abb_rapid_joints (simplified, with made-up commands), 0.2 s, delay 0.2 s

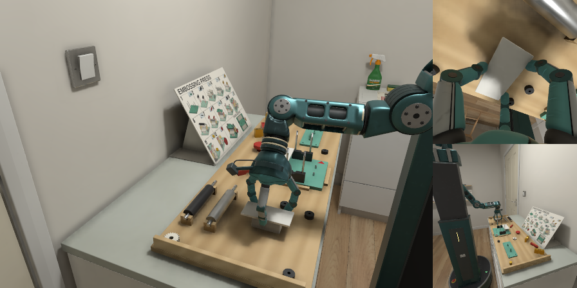R joints 82 26 65 40 -86 98, 214 -441 63, 0 0 -100, -100 1 0, 76, tips 0 -42 154, 42 24 153, -42 24 153. Torso joints 777. Base. Camera 834 -300 528, -83 -37 -42, -41 91 -1
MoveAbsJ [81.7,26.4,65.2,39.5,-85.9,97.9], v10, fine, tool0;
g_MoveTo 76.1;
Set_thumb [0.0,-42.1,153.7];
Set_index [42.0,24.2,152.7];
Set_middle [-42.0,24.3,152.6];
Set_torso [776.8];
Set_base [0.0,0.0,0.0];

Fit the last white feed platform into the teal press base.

MoveAbsJ [83.0,26.5,71.5,39.2,-90.2,102.8], v150, fine, tool0;
g_MoveTo 61.1;
Set_thumb [0.0,-12.0,143.7];
Set_index [25.6,14.6,149.7];
Set_middle [-26.6,15.6,149.7];
Set_base [-0.1,0.0,0.0];
